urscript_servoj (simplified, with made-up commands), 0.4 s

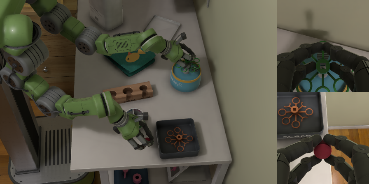R joints 40 -30 81 79 154 122 -161, 471 -441 126, 56 -13 -82, -10 -99 9, 2, tips 19 -9 146, 18 9 146, -18 9 147, -18 -10 146. L joints -35 34 23 63 115 101 -82, 709 -69 149, 74 16 -65, 21 -98 0, 0, tips 18 6 146, 18 -7 146, -18 -17 146, -18 19 146. Torso joints 611. Base. Camera 338 -1174 1350, 8 62 -78, 99 -13 1
right: servoj([0.7033, -0.5257, 1.4212, 1.3851, 2.6845, 2.1206, -2.8163])
right: rq_move(251)
right: set_thumb([0.019, -0.009, 0.146])
right: set_index([0.018, 0.009, 0.146])
right: set_middle([-0.018, 0.009, 0.147])
right: set_ring([-0.018, -0.010, 0.146])
left: servoj([-0.6045, 0.5997, 0.4098, 1.1078, 2.0098, 1.7589, -1.4376])
left: rq_move(255)
left: set_thumb([0.018, 0.006, 0.146])
left: set_index([0.018, -0.007, 0.146])
left: set_middle([-0.018, -0.017, 0.146])
left: set_ring([-0.018, 0.019, 0.146])
set_torso([0.611])
set_base([0.000, 0.000, 0.0000])

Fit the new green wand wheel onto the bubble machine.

right: rq_move(250)
right: set_thumb([0.018, -0.009, 0.146])
right: set_index([0.018, 0.009, 0.147])
left: servoj([-0.6036, 0.5853, 0.3846, 1.1057, 2.0288, 1.7123, -1.3947])
left: set_thumb([0.018, 0.003, 0.145])
left: set_index([0.018, -0.003, 0.144])
left: set_middle([-0.018, -0.012, 0.145])
left: set_ring([-0.018, 0.014, 0.145])
